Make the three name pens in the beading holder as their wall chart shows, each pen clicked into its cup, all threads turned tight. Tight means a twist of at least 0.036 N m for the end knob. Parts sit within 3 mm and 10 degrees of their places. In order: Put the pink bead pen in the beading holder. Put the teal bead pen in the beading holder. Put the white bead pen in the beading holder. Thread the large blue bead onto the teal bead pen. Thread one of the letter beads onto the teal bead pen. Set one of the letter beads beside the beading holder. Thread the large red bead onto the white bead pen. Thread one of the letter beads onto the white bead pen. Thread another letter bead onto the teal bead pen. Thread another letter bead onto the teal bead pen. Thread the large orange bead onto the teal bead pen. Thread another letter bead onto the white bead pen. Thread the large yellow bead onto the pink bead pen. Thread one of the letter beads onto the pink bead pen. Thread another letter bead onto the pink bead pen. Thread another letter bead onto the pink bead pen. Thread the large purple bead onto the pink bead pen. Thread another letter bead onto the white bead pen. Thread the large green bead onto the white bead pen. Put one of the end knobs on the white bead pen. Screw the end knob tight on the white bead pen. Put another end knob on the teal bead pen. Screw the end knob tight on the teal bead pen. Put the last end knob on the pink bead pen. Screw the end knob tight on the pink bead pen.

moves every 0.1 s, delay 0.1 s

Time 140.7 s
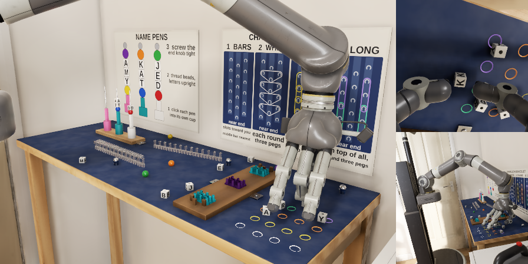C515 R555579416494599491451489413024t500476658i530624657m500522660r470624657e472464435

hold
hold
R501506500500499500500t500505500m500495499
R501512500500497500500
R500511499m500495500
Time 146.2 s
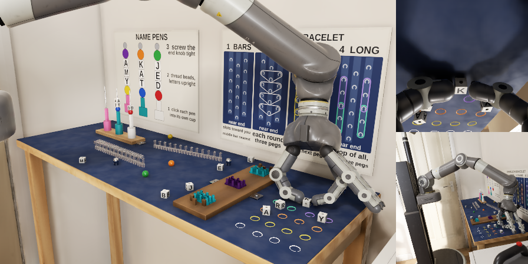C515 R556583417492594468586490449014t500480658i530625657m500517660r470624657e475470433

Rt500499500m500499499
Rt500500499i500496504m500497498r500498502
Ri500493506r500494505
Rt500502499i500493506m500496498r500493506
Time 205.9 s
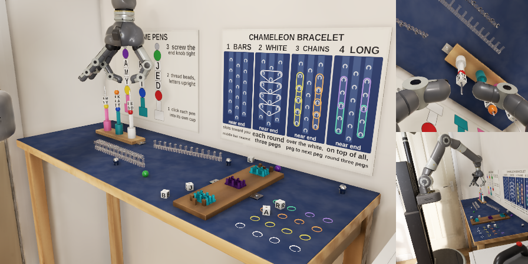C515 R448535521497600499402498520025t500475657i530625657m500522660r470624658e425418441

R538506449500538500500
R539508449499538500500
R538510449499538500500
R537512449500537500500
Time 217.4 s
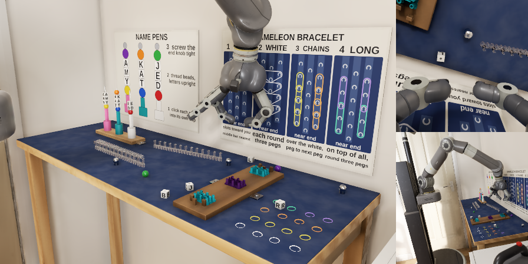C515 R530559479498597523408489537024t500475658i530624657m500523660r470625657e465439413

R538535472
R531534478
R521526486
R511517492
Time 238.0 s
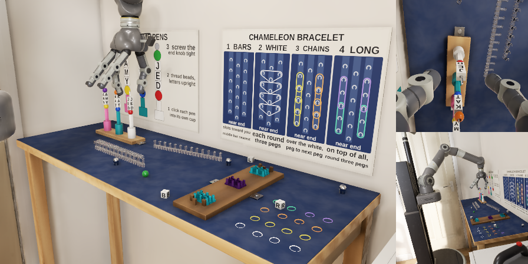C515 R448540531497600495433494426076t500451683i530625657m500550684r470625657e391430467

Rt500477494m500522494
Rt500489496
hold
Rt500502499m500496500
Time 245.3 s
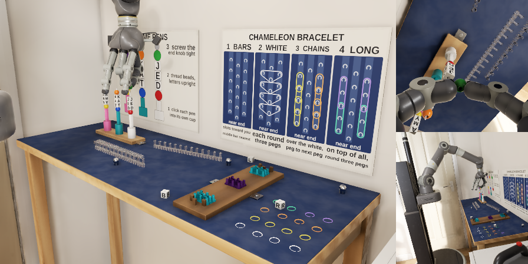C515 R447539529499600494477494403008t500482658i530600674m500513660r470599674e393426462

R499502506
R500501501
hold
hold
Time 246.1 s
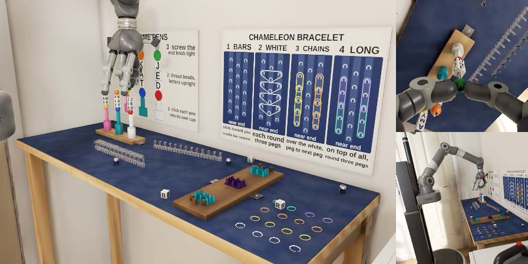C515 R446540532498600495477495403008t500482658i530600674m500513660r470599674e393428465

R500508499
R500511500
R500511500
R500510500
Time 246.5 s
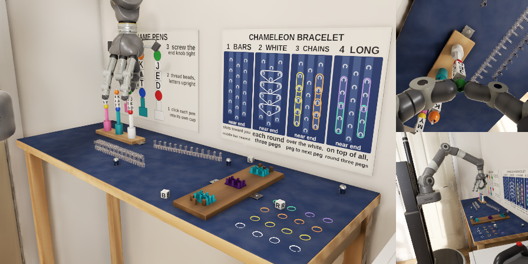C515 R446544531498600495477494403008t500482658i530600674m500513660r470599674e394429466

R500506500
hold
hold
hold
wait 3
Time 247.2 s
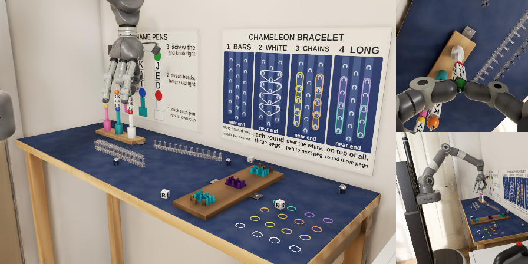C515 R446546531498600495477495403007t500482658i530600674m500512660r470599674e394430467

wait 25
R500501500t500502499m500498499
R500502500t500500501m500499500
Rt500498500m500502500
R500500500t500497500m500503500
R501494499t500495500m500504500
R503485498t500493500i500507496m500508500r500507496
R507475496500498500500t500496500i500515491r500514492
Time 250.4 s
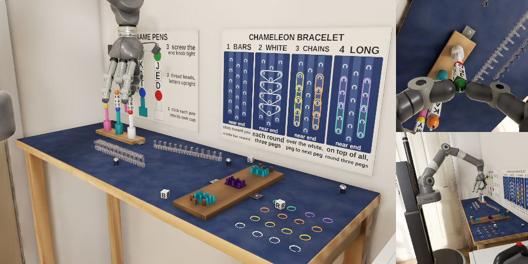C515 R446545531498600495477495403012t500480658i530600674m500515660r470599674e394429466

R510469494500497500500i500518488r500515491
R511474493500497500500i500515490r500513491
R510483494t500501500i500511492r500511492
R506492496500499500500i500506495r500509493
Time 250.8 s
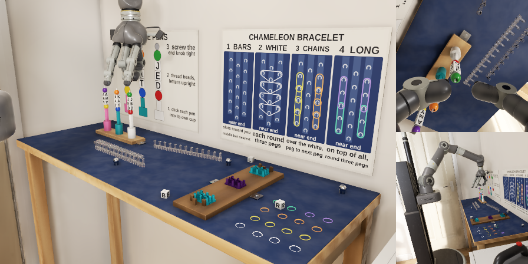C515 R450534529499600495481495402023t500476658i530618663m500522660r470614665e395425462

Ri500503497r500506495
R500500500r500504497
hold
Rt500499501i500501499m500500501
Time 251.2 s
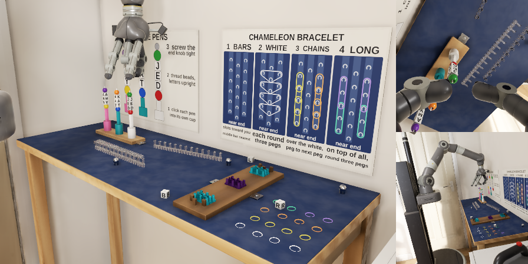C515 R452532528499600495482495402022t500477658i530624658m500522660r470624658e396424461

Rt500492508m500508507
Rt500472519m500529518
Rt500447520m500546519
Rt500444512m500553511
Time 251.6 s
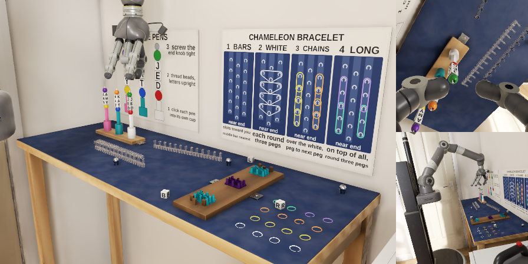C515 R452532528499600495482495402040t500469666i530624657m500531669r470625657e396424461

Rt500456501m500537502
Rt500476496m500524497
Rt500489496
hold
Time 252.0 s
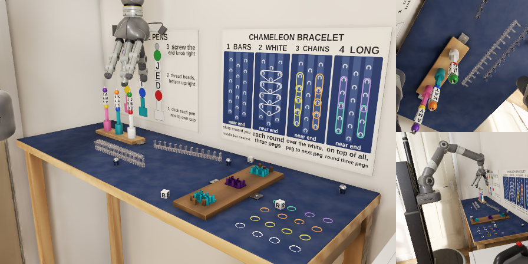C515 R452532528499600495482495402150t500412678i530625657m500585680r470625657e396424461

Rt500502499m500497499
R500499499500499500500t500511500m500489500
R500499497t500511500m500489500
R499499495500498500500t500511500m500489500
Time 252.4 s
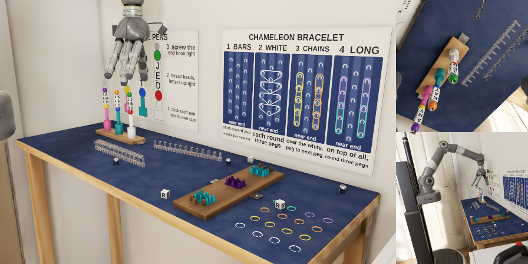C515 R452532528499600495482495402149t500413676i530625657m500584678r470625657e395424460

R499498493500497500500t500508499m500489499
R499498490500495500500t500507499m500489499
R498498486500493500500t500506500m500489500
R498499482500492500500t500506500m500488500
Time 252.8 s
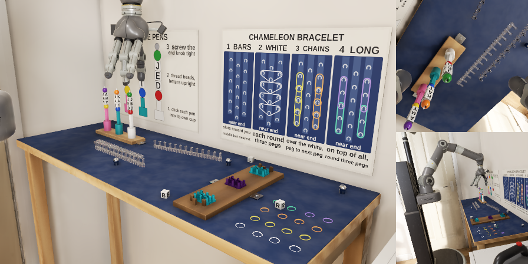C515 R451531525499600495487495401122t500425676i530625657m500569678r470625657e395422458

R497500479500491500500t500507500m500487500
R497503476500489500500t500509500m500488500
R496505473500488500500t500509500m500488500
R496507472500487500500t500509500m500488500
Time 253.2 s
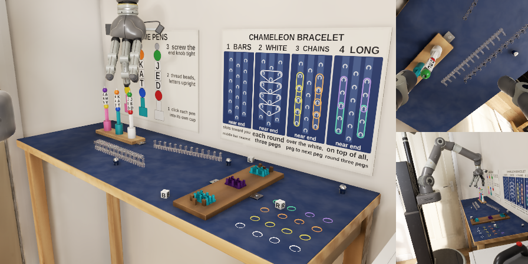C515 R450532516500600496502496400100t500432676i530625657m500555678r470625657e395417451

R496510472500486500500t500509500m500488500
R496513472500486500500t500510500m500488500
R496515472501487500500t500510500m500488500
R497517473501487500500t500510500m500488500
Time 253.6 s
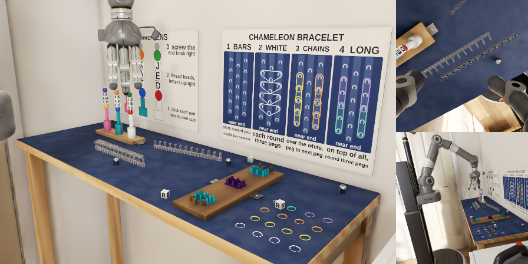C515 R449536504501600497523497403076t500442676i530625657m500541678r470625657e395412443

R497519474500486500500t500511500m500488500
R496521476500486500500t500511500m500490500
R497522478500486500500t500512500m500495500
R497523479500486500500t500512500m500496500
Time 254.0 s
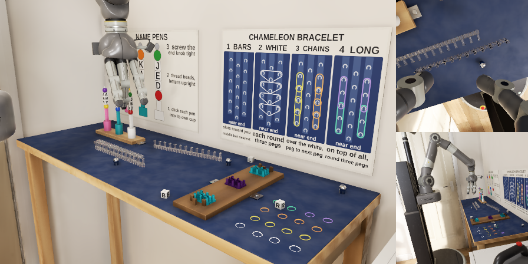C515 R447545492501600498543498410051t500453676i530625657m500527678r470625657e397410438

R497525481500487501500t500512500m500498500
R498525483501487501500t500513499
R499525485501487500500t500503499m500497499
R498524487500488500500t500507498i500496504m500488496r500497502
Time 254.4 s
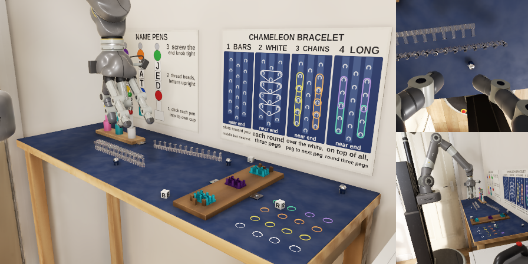C515 R446556484501600499562499421034t500467676i530625657m500524678r470625657e401411439

R498523489500490500500t500505500i500501500m500501500r500499500
R499520491501491500500t500504500m500503501r500501499
R499517493501493500500t500500501i500501499m500505502
R500513495500495500500t500504499i500499501m500493498r500498502
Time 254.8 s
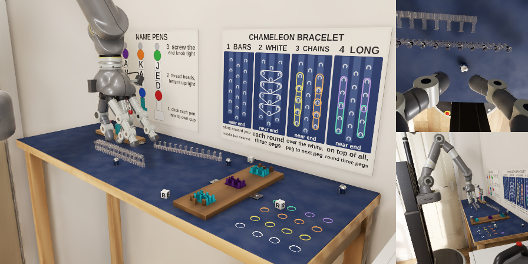C515 R446566479501600499574499433025t500473675i530624658m500521677r470623658e406414443

R500512497500496500500t500502500i500501499m500501500r500500501
R499510498500497500500
R499509498500498500500
R500508499m500503501
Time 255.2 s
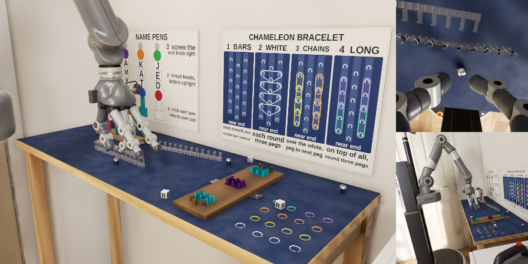C515 R446571477501600499579499438023t500474675i530623658m500521677r470625657e409416446

R500507500r500501499
R500505500
R500503500
hold
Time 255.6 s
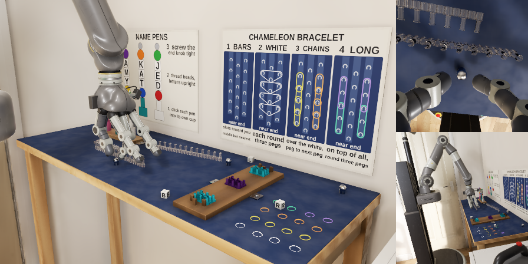C515 R446575477501600499579499439026t500474675i530623658m500523678r470623658e411418448

hold
hold
R500506499501500501500t500504500m500495500
R500511499
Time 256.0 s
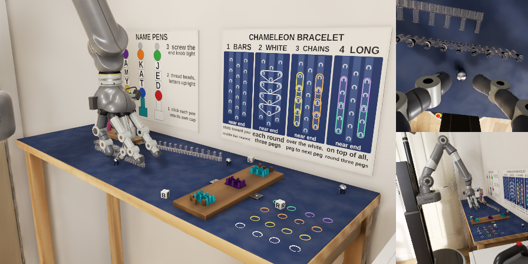C515 R446575477501600500579499439026t500475675i530623658m500523678r470623658e411418448

R501510499m500495500
R500507500t500504500m500495500
Rt500504500m500495500
R500501500m500495500
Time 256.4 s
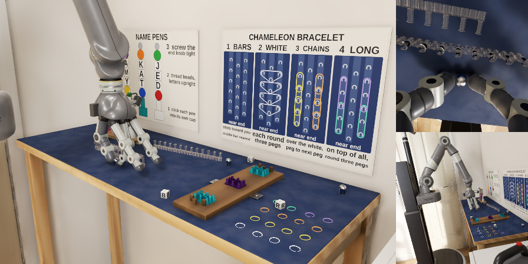C515 R446579477500600500579500439015t500479675i530623658m500517678r470623658e414420450

Rt500501500m500499500
Rt500502499i500501499m500496498r500501499
Rt500504498i500497503m500492496r500497503
Rt500505498i500492506r500492506
R500498500500499500500i500490508m500492497r500490508
